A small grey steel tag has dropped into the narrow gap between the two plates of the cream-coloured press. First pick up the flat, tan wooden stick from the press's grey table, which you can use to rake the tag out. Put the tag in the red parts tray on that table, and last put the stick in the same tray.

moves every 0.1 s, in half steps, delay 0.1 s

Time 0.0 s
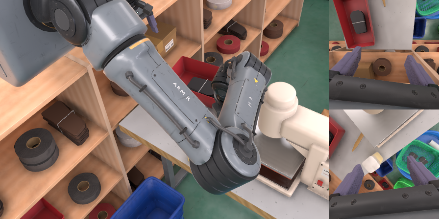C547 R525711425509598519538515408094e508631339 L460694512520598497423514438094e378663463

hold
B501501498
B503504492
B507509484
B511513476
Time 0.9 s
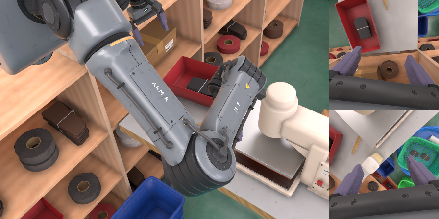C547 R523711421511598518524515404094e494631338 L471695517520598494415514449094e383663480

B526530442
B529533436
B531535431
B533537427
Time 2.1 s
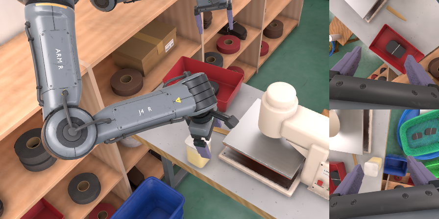C547 R508711409520598507460515409094e437631359 L526695516512598483402514512094e430663539

B533537427
B532535430
B529533435
B526531441
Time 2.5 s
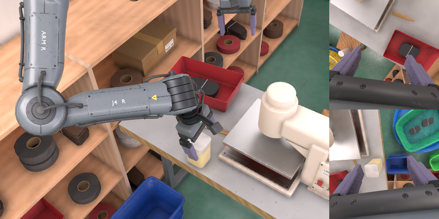C547 R502711408521598503441515420094e421631375 L543694508508598481407514533094e455663552

B523528447
B521524453
B518521460
B514517467
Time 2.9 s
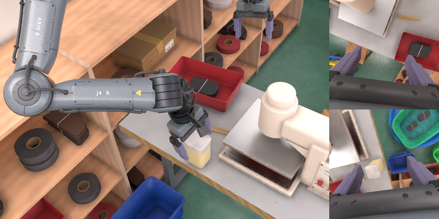C547 R498711407521598499429515431094e412631389 L554695500505598480413514548094e475663557

B511513474
B507509482
B504505490
hold
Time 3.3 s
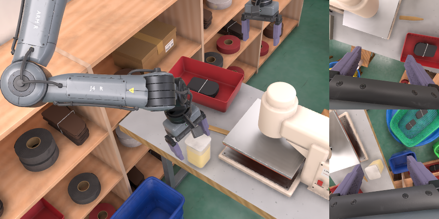C547 R496711407521598498425515436094e408631396 L558694496503598480417514554094e485663558

hold
hold
hold
hold
R500504500 L500504500
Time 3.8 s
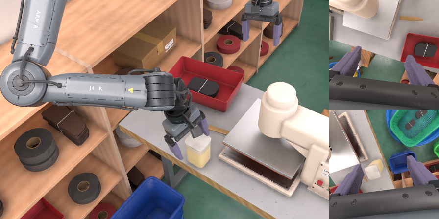C547 R495711407521598498425515436094e408631396 L558694496503598480417514554094e486663558

R500516500e500516500 L500516500e500516500
R500532500e500534500 L500534500e500534500
R500544502e500542500 L500544500e500542500
R500546500e500542502 L500544500e498540500
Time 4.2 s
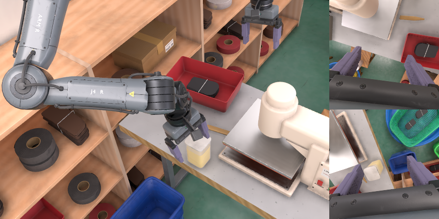C547 R495715407521598498424515436094e408635396 L558699496503598480417514554094e486666558

R500540498e500540500 L500540500e500540500
R500526500e500532496 L500528500e502536502
R500510500
hold
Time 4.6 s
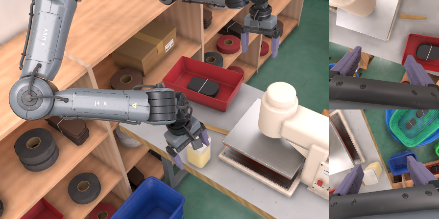C547 R495724407521598498424515436094e408644396 L558707496503598480417514554094e486675558

L500500500
hold
hold
R504508522498498498496 L511504509501508494500
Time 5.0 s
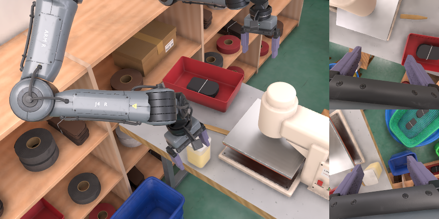C547 R495724407521598498425515436094e408643396 L558707496503598480417514554094e486675558

R507516548494494497490 L522510518503514488500
R511524571489490493500 L531514525504520483500
R514528581489488491488 L535516527504524480500
R515532587487488491500 L535516529504524480500
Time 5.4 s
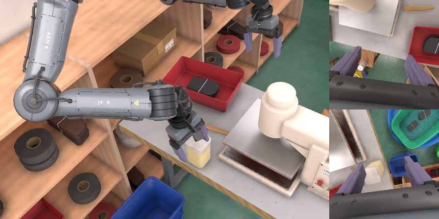C547 R497727416524597494428514432084e408647400 L562709499509598481424519562094e486676561

R515532593487488491493 L535516529504524480500
R515530593487488491500 L537516528502524480500
R515530591487488489493 L537516526502524480500
R515530587489490489500 L535514525504524480500
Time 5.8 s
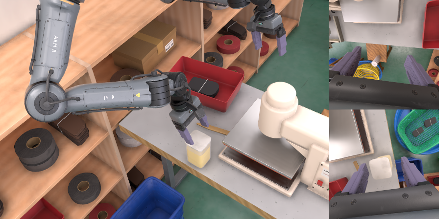C547 R501734436530595488435511425071e409654406 L570713505521596480441529576094e484676565

R512528581489490491494 L533512525504522480500
R512528583487488491500 L528510521502518484500
R514530583487488491493 L524510518503516486500
R515530585487488491500 L515506511509528487500
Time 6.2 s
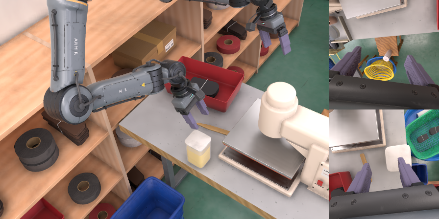C547 R504742458538590481444507418052e430660408 L578716510532592478461534585094e483677568

R513532589487490491494 L504502504517546486500
R515540587489490491500 L502500500524566483500
R514550583489488493496 L500500500530584481500
R512564561491492495500 L500500500532592479500
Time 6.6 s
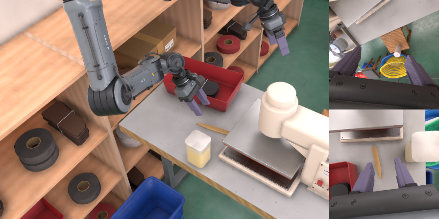C547 R508750477546586477451502413041e450667423 L580716511534591478503523597094e485677572

R514576535496496496500 L500500500534592477500
R509574513 L500500500534592479500
R504556502 L500500500534592479500
R502532498 L500498498534592479500
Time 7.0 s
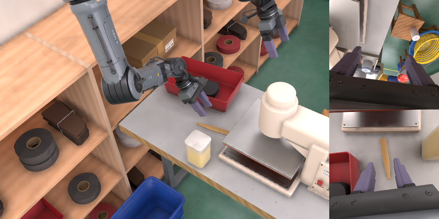C547 R511764484549584475454500411041e450671433 L580716511534591477562496578094e490676576

R500512498 L500500500534592479500e552488535
L502500500534592479500
L502500500534592479500
R500500500 L500500498534590479500
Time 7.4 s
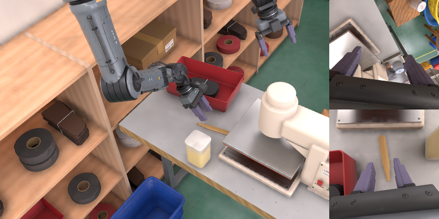C547 R511768483548584475454501411041e449672435 L580716511534591478594468514094e501673584

L500502500534590479500
L500500502534592479500
L500500502534592479500
L498500500528578483500e543470524
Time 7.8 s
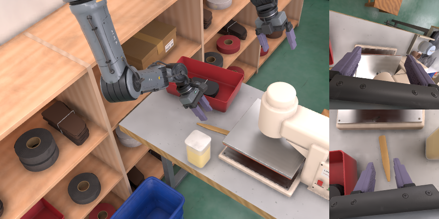C547 R511768483548584476454501411041e449672435 L580716511534591478564460435094e519664595

L500500500521558488500
L498502498511534493500
L500500500504512498500
hold
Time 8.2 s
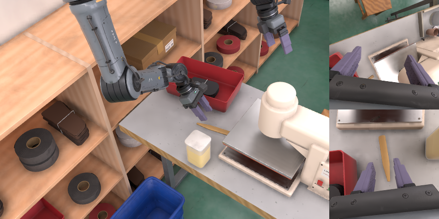C547 R511768483548584476454501411041e449672435 L579716511534591477531466411094e523660597

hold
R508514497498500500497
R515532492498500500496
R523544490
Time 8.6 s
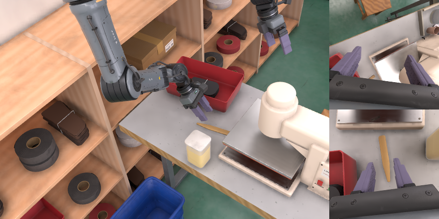C547 R512769483548584475454500411041e449672435 L579716511534591477531466411094e523660597

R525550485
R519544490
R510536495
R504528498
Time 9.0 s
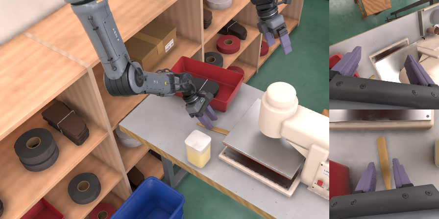C547 R517780480548584475454500411037e451674444 L580716511534591477531466411094e523660597

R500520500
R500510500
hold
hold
